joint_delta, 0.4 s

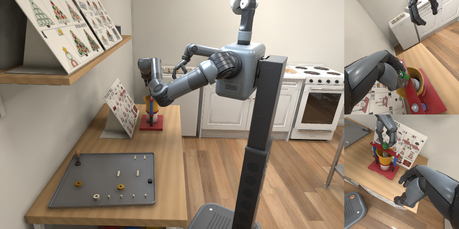R joints 24 72 -20 116 88 -73 13, 514 -256 273, -32 13 -94, 83 51 -21, 40, tips 17 18 124, 26 75 125, 6 75 124, -15 75 121. L joints 48 31 -42 95 65 -70 1, 596 -11 241, -13 -7 -99, -55 83 1, 18, tips 17 -28 123, 25 -64 125, 6 -63 124, -14 -43 56. Torso joints 841. Base. Camera -257 1271 739, 44 -81 -40, -87 -49 3

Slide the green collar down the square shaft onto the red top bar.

R500500500500500500500499t500500500i500500500m500500500r500500500 L493499496497495508496485t501487497i499507498m500505498r500500500 B500500500
